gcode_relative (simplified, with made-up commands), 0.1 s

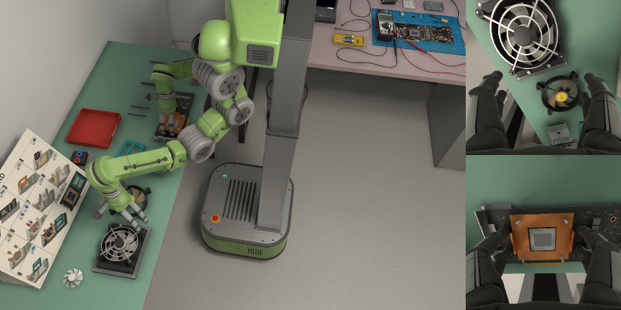R 329 1 23, 0 0 -100, 0 -100 0, 110, tips 18 -63 146, 18 63 147, -18 63 146, -18 -63 147. L 355 475 100, 0 0 -100, 94 -35 0, 126, tips 18 74 147, 18 -74 147, -18 -74 147, -18 74 147. Base. Camera -107 1013 1295, 10 -57 -82, -98 -18 0

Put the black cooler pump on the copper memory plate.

T1 G91 G1 X0.0 Y0.5 Z10.4 A0.0 B0.0 C0.0 S110.7
